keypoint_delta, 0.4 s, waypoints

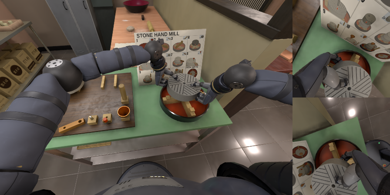R 244 397 360, -47 53 70, 47 83 -30, 51, tips 15 18 124, 24 87 125, 6 82 126, -10 43 56, -22 41 51. L 143 399 420, 84 53 -10, 49 -82 -29, 52, tips 16 -16 124, 24 -86 125, 6 -81 126, -10 -43 56, -22 -42 51. Base. Head -7 52. Camera 526, 0 79 62, 100 0 0

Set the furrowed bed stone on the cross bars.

R516514487515515500501489507t499517497i499481498m500485496r500500500l500500500 L526513495490515496505489491t500482497i499518499m500515496r500500500l500500500 B500500500
